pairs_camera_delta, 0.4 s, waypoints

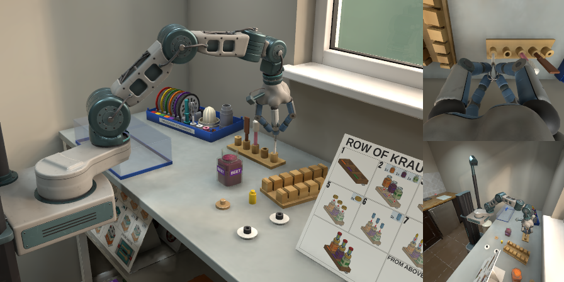R 205 -45 1552, 12 86 50, 10 -52 85, 19, tips 0 -20 157, 19 0 157, 0 19 157, -19 0 157. Base. Camera 701, -1 -92 -39

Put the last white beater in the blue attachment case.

position x=-31 y=-59 z=-14 rotation rx=+0.1 ry=-0.1 rz=-0.2 grip=-14 thumb thumb_x=+0 thumb_y=+9 thumb_z=-4 index index_x=-14 index_y=+0 index_z=-7 middle middle_x=+0 middle_y=-14 middle_z=-8 ring ring_x=+15 ring_y=+0 ring_z=-8 | base forward=+0 left=+0 turn_left=+0.0
